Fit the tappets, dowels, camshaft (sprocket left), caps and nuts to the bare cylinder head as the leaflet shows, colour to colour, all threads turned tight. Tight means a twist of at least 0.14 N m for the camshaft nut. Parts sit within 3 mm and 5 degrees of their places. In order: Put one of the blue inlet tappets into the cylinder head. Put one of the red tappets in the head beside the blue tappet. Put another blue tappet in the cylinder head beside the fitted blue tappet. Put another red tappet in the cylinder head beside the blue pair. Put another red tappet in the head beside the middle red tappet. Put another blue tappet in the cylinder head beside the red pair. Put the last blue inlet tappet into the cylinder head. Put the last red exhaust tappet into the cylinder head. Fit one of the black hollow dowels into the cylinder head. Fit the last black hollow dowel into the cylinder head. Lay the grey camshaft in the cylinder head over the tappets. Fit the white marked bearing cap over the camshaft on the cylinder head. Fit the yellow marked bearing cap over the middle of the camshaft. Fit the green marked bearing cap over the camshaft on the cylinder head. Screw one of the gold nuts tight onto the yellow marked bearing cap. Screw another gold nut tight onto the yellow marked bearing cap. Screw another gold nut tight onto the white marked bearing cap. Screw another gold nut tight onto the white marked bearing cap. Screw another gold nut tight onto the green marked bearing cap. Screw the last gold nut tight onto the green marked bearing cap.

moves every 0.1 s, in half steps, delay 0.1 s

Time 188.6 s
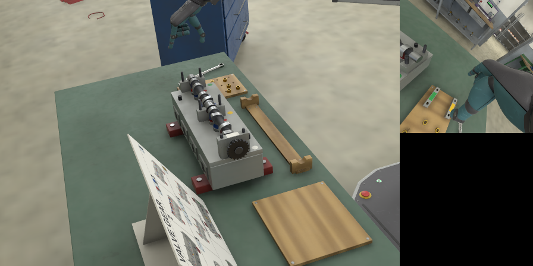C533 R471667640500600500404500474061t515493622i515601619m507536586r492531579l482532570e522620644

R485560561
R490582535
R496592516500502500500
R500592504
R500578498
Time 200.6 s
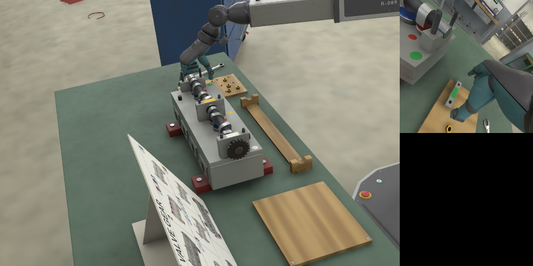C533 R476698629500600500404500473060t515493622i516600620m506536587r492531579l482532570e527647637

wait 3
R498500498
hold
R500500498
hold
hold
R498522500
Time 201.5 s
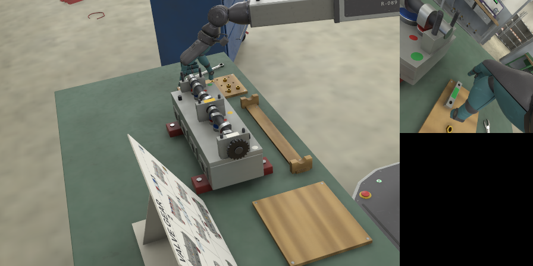C533 R476698629500600500404500473060t515493622i516600620m506536587r492531579l482532570e527647636

R498542500500502500500
R498544498
R498538498
R498534500
R498526500
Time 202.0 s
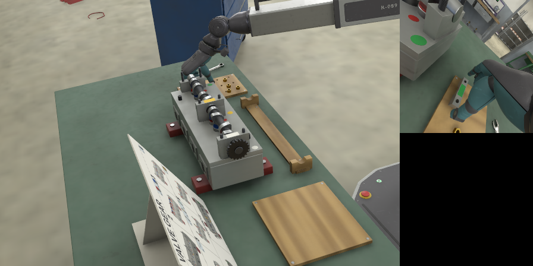C533 R476708629500600500403500474060t515493622i516600620m506536587r492531579l482532570e526654636

R500514500
hold
R500502500
hold
hold
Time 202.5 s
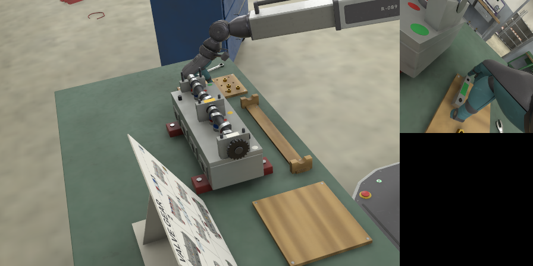C533 R476711629500600500403500474060t515493622i516600620m506536587r492531579l482532570e526658636

hold
Rt500502500i500497501
Rt500506500i499494502
Rt500509500i499491502
Rt499511500i499490502
Rt500509500i500496501
Rt500502500i500499500
Rt501509501i501491502m501499497r500499496l501500498
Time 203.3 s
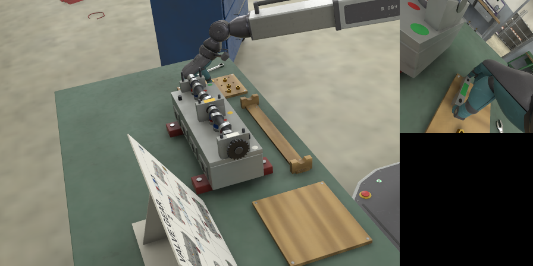C533 R476711629500600500403500474049t515501622i515594621m506536587r492531579l482532570e526658636

Rt501515500i501483502m501498496l501499496
R500496500t501518500i501482502m501498496r500499496l502499496
R500488500t500521499i500481501m500498496r500499496l502499496
R498476498m500498496r500499496l501499496
R498464496m500499496r500499496l501499496
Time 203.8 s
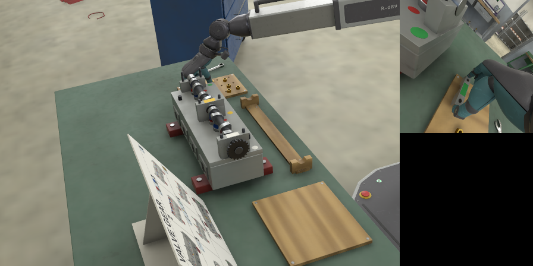C533 R476709629500600500403500474046t515501622i515591622m507534581r492530574l484531565e526657636

R499446492500498500500t501521499m500499496r500499496l501499496
R500428486i502481502m500499496r500499496l501500497
R498412480m500499496r500499496l500500497
R499404476t501520499m500499496r500499496
R499400472500498500500i501482501m500499496r500499496l500500498
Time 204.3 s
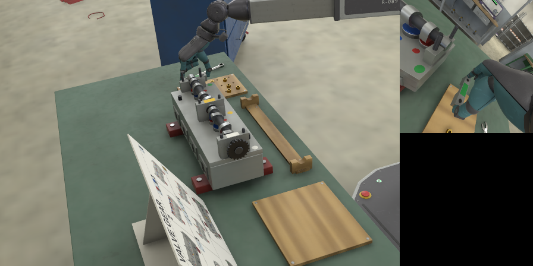C533 R476690625500600500404500473046t515501622i516591622m507532575r492529569l484530559e526642633

R500402470
R499408462500498500500i500483501m500500497r500500497l500501499
R498422449
R497446439
R496472431500498500500m500501499r499501498
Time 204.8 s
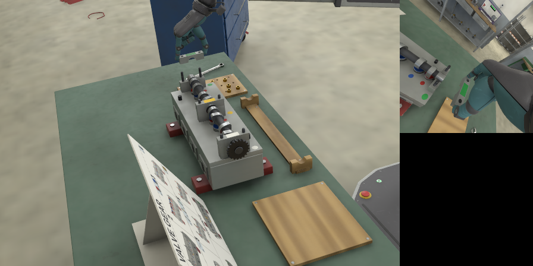C533 R476666614500600500404500472045t515501622i515591622m507532571r492528565l483531557e526620625

R498490435
R498498447
R498504464
R498508482
R499508494
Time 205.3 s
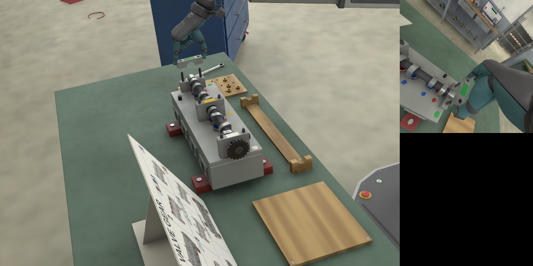C533 R475664599500600501404500471046t515501622i515590622m507532570r492529565l483531557e526617612

hold
R500502500
hold
hold
R500506500498498500500
R500512498
